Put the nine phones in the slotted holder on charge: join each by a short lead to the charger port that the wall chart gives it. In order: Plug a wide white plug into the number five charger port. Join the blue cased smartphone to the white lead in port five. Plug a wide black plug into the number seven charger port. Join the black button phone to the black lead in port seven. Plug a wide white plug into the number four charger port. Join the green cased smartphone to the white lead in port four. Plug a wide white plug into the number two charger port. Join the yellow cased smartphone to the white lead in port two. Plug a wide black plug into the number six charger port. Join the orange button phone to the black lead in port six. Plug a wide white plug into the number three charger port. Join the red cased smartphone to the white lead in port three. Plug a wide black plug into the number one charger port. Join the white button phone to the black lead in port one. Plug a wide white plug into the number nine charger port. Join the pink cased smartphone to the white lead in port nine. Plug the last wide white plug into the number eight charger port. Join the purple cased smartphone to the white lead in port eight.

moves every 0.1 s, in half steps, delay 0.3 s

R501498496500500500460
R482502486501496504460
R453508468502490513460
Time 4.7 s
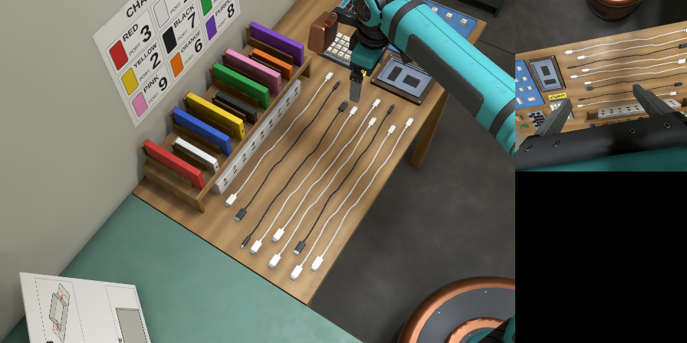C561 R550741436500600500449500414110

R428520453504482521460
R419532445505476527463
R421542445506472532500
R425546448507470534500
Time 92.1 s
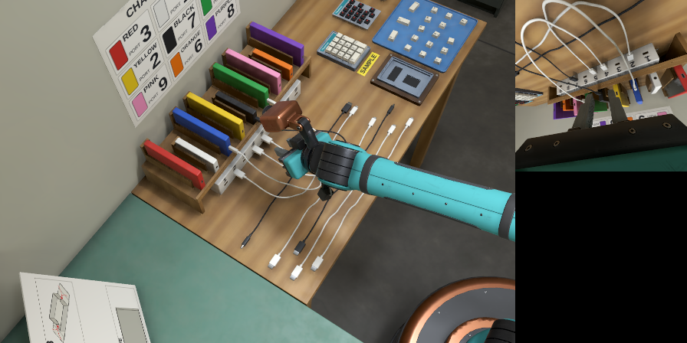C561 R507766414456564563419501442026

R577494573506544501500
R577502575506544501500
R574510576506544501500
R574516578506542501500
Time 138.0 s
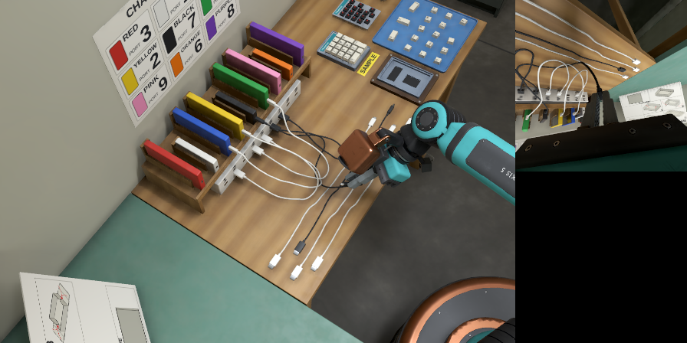C561 R545768395430570490514500401008

R530490622502540498500
R503498625502540500500
R481504625502540500500
R455510620502540500500
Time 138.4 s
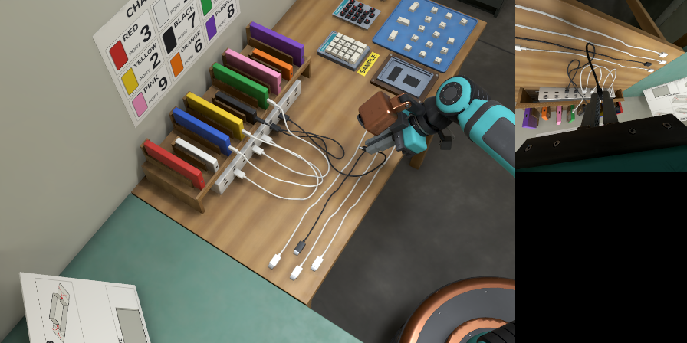C561 R553765413429571504493499400008

R439514612502538500500
R426518605502536500500
R421520600502534500500
R417520596502532500500
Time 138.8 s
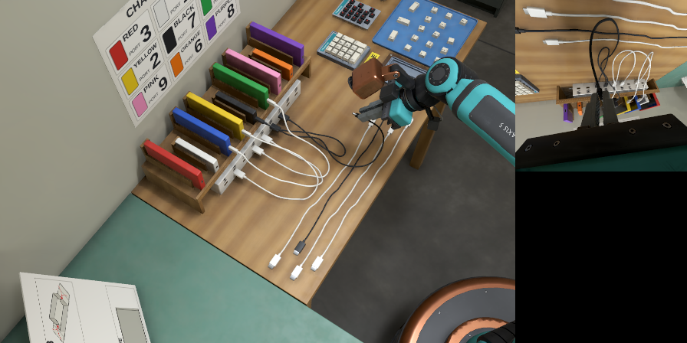C561 R545767438434571523466499406008

R418520592502530500500
R421518580502524500500
R428516565502516500500
R437514550
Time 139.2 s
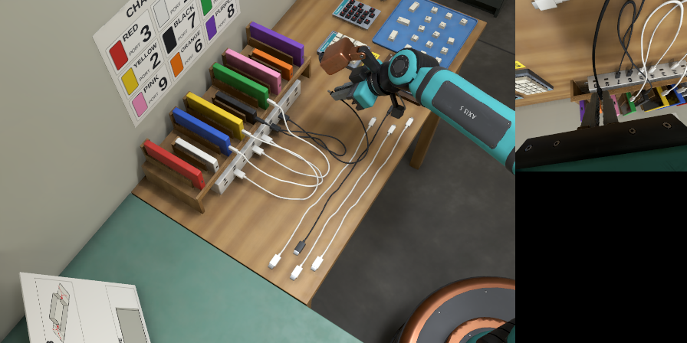C561 R532771454439571535450499413008

R443512538
R455510530
R467506520
R482500511
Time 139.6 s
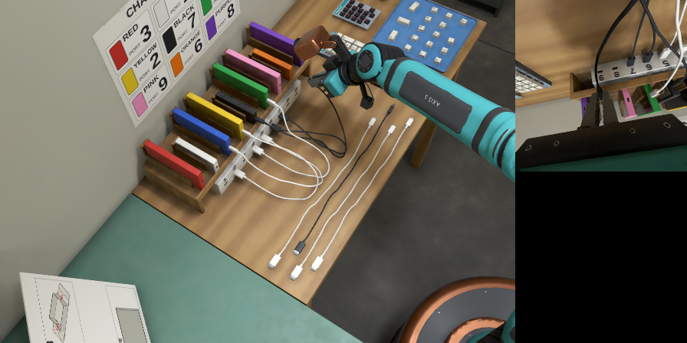C561 R519775465442571539444500417008

hold
hold
hold
R498498498
